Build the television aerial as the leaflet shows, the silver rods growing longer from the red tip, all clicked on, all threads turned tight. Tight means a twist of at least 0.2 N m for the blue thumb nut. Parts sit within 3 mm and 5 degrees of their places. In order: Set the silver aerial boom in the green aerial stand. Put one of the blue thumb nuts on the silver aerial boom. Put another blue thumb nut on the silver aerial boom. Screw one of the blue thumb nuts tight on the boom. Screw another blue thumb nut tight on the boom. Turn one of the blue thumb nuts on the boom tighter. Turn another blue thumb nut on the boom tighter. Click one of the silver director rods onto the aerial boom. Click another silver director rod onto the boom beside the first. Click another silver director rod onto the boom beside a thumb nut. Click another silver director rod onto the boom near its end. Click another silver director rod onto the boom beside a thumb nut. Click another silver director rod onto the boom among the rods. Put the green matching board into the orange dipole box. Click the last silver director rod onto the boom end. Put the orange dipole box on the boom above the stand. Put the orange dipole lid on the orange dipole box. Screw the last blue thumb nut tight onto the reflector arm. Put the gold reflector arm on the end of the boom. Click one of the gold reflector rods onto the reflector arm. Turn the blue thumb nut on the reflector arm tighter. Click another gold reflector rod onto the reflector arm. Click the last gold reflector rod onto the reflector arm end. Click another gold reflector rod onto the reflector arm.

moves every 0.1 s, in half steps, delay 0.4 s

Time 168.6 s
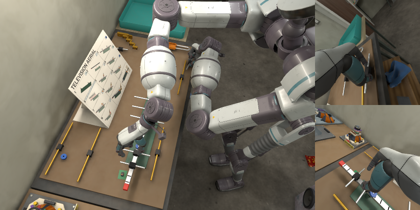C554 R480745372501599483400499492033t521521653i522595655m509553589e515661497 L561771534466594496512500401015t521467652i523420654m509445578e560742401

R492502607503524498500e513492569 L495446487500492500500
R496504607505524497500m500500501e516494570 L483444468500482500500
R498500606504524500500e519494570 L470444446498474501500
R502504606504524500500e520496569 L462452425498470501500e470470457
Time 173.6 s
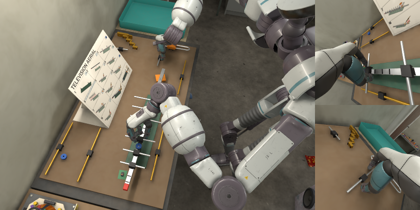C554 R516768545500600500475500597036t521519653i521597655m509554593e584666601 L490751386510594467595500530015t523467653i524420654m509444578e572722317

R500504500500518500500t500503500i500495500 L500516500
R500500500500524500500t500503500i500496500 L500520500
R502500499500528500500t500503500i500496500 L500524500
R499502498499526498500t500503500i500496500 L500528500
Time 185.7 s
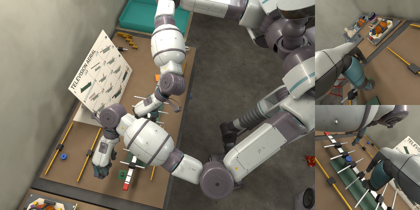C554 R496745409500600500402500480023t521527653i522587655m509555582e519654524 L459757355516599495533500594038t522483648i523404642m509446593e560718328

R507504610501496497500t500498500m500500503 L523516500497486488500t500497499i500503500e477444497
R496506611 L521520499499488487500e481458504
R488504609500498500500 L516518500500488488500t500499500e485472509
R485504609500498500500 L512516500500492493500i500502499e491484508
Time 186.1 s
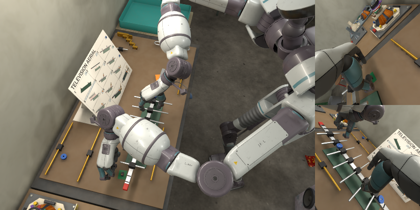C554 R502744432499600500402499479038t521518653i521598655m509554591e528652547 L465761354525597494523500597025t524474634i525411635m509446593e555701323

R483506608502498499500 L512520500500494496500t500497499i501504499m500500498e496496505
R480504607502498499500 L507514500501498497500t500500499i500501500m500499500e498496501
R478506608500498500500 L506514499t500499500i500499501m500500501e497496499
R475504608500498500500 L503508498e499496498
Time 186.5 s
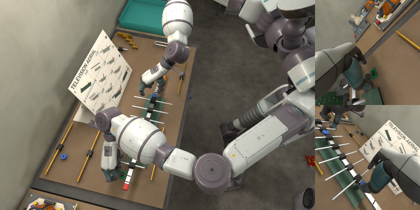C554 R501745456500600500403499477039t521517653i521599655m509554593e544653570 L469765354533594495515500599023t524472634i525412635m509446593e551695324

R475504608500498500500
R473504607500498500500 Li500499500
R471504608500498500500 Lt500501500
R470504606502498499500e571506541
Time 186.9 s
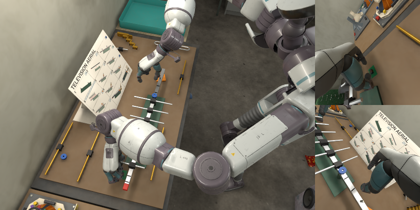C554 R496746479500600500403500475039t521517653i521599655m509554593e562654587 L470768354534594496514500599021t524471633i525413636m509446593e551694324

R468504603502498499500e564514534
R461506600500498500500e556522527
R455512601500498500500e542514519
R452514599500498500500
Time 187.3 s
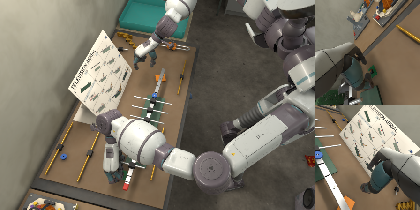C554 R490747503500600500404500473039t521517653i521599655m509554593e580656599 L470768354534594496514499599022t524471633i525412636m509446593e551694324

R447516594500498500500
R442520590500498500500
R437522586501498502500
R432522582501498502500e475498489
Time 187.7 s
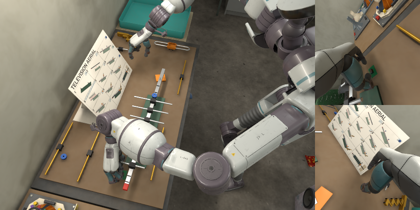C554 R481749525500600500404500471039t521517653i521599655m509554593e589660603 L470768354534594496514499599022t524471633i525412636m509446593e551694324

R431524580500498500500e462494483
R434526577501498502500e462496483
R440530568503498501500
R453528554503498501500
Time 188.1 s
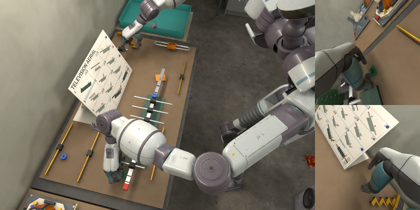C554 R468753544500600499405500470039t521517653i521599655m509554593e587660602 L470768354534594496514500599022t524471633i525412636m509446593e551694324

R462524539501498502500
R483530522 L500500500
R493528509
R500516500 L500500500
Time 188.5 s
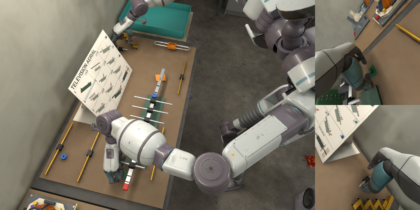C554 R455759559500600500405500468039t521517653i521599655m509554593e578661598 L470768354534594496514500599022t524471633i525412636m509446593e551694324

R502506499
hold
hold
L506516494t500496500i500504500e501490497
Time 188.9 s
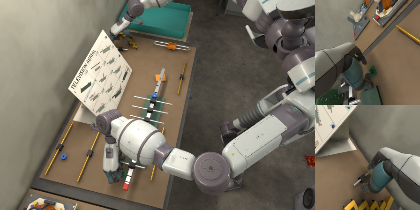C554 R452764562500600500405500468039t521517653i521599655m509554593e575663596 L470768354534594496514499599022t524471633i525412636m509446593e551694324

L512532488500498500500t500495500i501505500e502486492
L513532490i501505500e500488493
L511526496i501505500e500494496
L504512500t500498500i500505500e499490498
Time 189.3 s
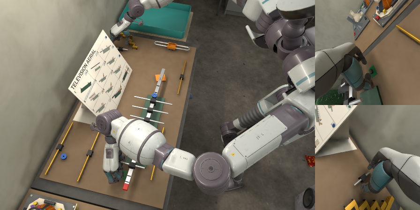C554 R452764562500600500405500468039t521517653i521599655m509554593e575662596 L471769354534594496514499599021t524471633i525413636m509446593e551693324

L503510501i500505500e498490501
Lt500497500i501505500
Lt500497500i501505500
Lt500496500i501505500
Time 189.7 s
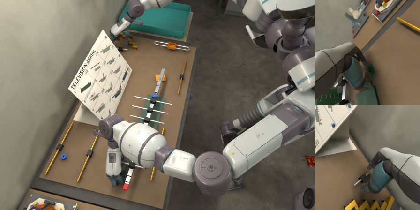C554 R452764562500600500405500468039t521517653i521599655m509554593e575662596 L473775353534594496513500599013t524466633i526420636m509446593e551691323

Li500505500
Lt500499500i500502500
Lt500499499i500502499m500500499
Lt500497498i500503498m500500497
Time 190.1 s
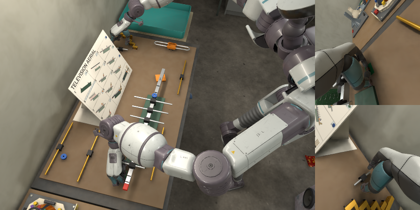C554 R452764562500600500405500468039t521517653i521599655m509554593e575662596 L473775353534594496513499599006t524463634i527426636m509446593e551691323

Lt500495497i501505497m500501496
Lm500500496
Lt500494498i501506497m500500496
R500502500t500503500i500498500 L500498500i501506498m500500496
R499516498t500506500i500495500 L496484500m500500496e493478500
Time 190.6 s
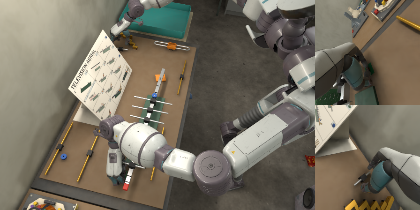C554 R452764562500600500405500468039t521517653i521599655m509554593e575662596 L473775353534594496513499599004t524462633i527428635m509446591e551691323

R498530497i500494500 L487466501t501494498m500500496e484452505
R499534498t500504500i501494500 L471444506e474432518
R500528500t500504500i501494500 L455430510i501506497m500500496e471436529
R501518502500506500500i501493500 L442424516500502500500e468454540
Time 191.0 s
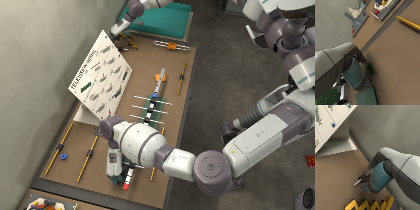C554 R452765562500600500405500468037t521519653i521598655m509554593e575663596 L473775353534594496513499599004t524461633i527428636m509446586e550689323

R500510500500512500500t501504500i501494500 L433426521e464466554
R500502500500518500500t501504500i501494500e505506504 L426428521m500499498e463468564
R500500500500524500500t500504500i500494500 L425434519
R501502502500528500500t500504500i500494500 L435438515500502500500
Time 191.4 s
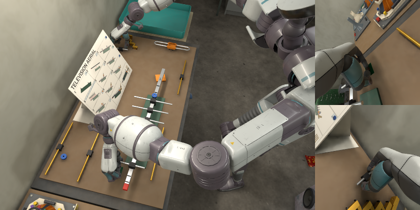C554 R452771561500600500405500468028t521524653i522590655m509554593e573664595 L466762354534594496513499599004t524461633i527429636m509446581e545676329

R500500500501526502500t500504500i501494500 L448434510
R502500499500516500500t500501500i500498500 L470420497
R500500500500506500500t501516496i502484495m500500498 L490408487499502503500e503444489
Rt503531490i505469488m500499496 L507402484e509418476
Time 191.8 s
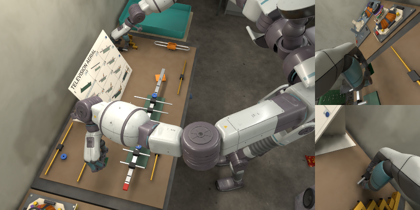C554 R452772561500600500401500483020t521529653i523583655m509554593e573664595 L450747358535594496514499599004t524461633i527429636m509445579e537670343

Rt505542484i508460481 L517406485498502501500e515406475
Rm500500496 L522420489e517406481
Rt505541484i508460481m500500496 L525440495e517420485
Rm500500496 L521456497e513442490
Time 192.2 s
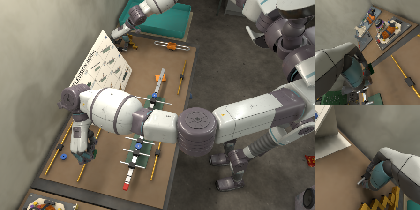C554 R452772561500600500400500493016t521531653i523579655m509554591e574665595 L445729358534594496515499599004t524461633i527429636m509445579e537658343

R500500500t506541484m500500496 L517474497e511464491
L509492499e507482496
Rm500500496 L503498501
hold
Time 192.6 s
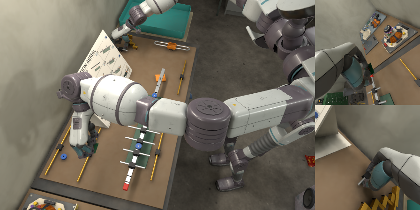C554 R452772561500600500400500493014t520532653i523579654m509554586e574664595 L450713356533594494516500599004t524461633i527429636m509445579e540641340

hold
R500482500m500501498
R502460499
R505436492
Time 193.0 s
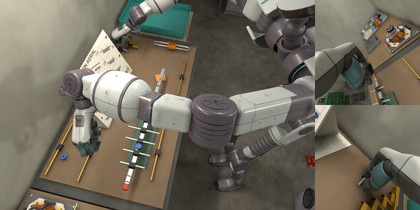C554 R452772561500600500400500493014t520532653i523579654m509554582e573664595 L451711355533594495516500599004t524461633i527429636m509445579e541639339

R510422482
R522424459500498500500e527478514
R535436437
R544452421
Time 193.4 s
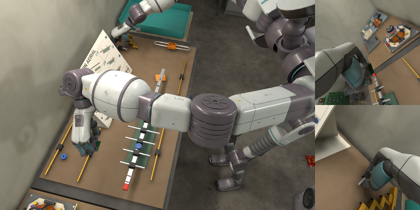C554 R452766561500600500400500493014t520532653i523579654m509555579e577663597 L451711356534594495516500599004t524461633i527429636m509445579e541639339

R547468414
R548480409499498498500
R550488408e493492497
R549492406500498500500e487488494
